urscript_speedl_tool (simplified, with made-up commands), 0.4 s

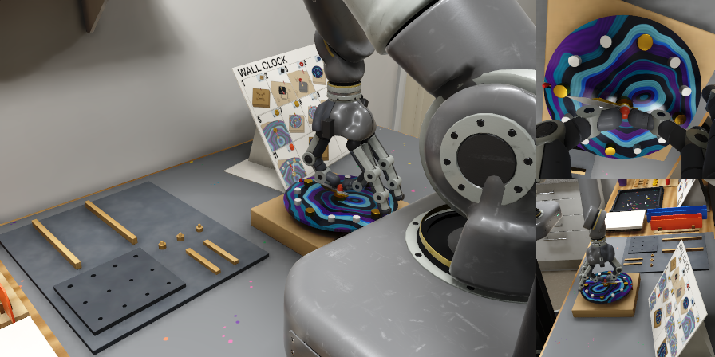R 137 437 845, 3 100 -2, 82 -4 -57, 5, tips 0 -16 158, 30 101 173, 0 13 160, -30 101 173. Base. Camera 529, 0 44 90, 100 1 0

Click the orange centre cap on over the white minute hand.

speedl(in_tool([0.000, 0.001, -0.003, 0.00, 0.00, 0.00]), a=5)
rq_move(237)
set_thumb([0.000, -0.017, 0.006])
set_index([0.000, 0.000, 0.000])
set_middle([0.000, 0.019, 0.004])
set_ring([0.000, 0.000, 0.000])
set_base([0.000, 0.000, 0.000])
